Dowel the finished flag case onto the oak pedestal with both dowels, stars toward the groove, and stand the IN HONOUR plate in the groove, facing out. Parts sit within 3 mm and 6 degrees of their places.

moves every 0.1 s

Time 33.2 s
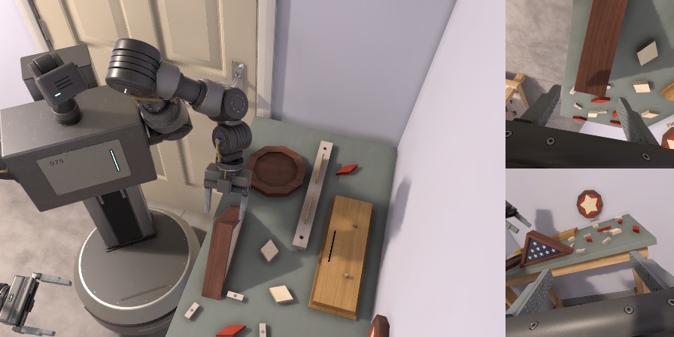C554 R384787348599507485485511402110e265814377 L482771402489588455597500475080e438674434

L498516492
L497523488
L497527487
L497526488e513513479
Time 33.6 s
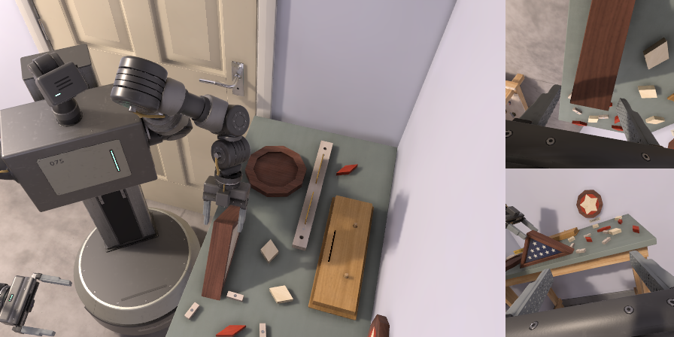C554 R384787348599507485485511402110e265814377 L480780397488589455597500475080e441678426

L498522490e511511484
L498515493e508509489
L499509496e504506492
Le503503496
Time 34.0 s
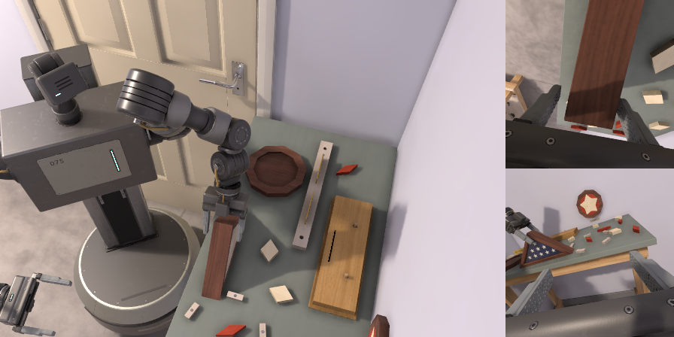C554 R384787348599507485485511402110e265814377 L480786395488589455597500475080e444681421

hold
hold
L500499501500500500460
L500500500500500500460
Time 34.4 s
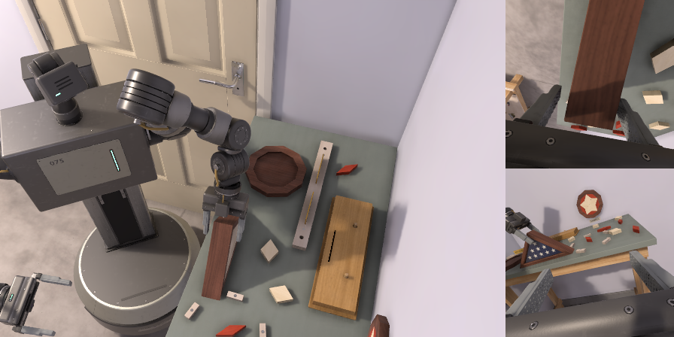C554 R384787348599507485485511402110e265814378 L480786395488588455597500475072e445681420

L500500500500500500460
L500500500500500500460
L500500500500500500460
L500500500500500500490
L500498500500500500490
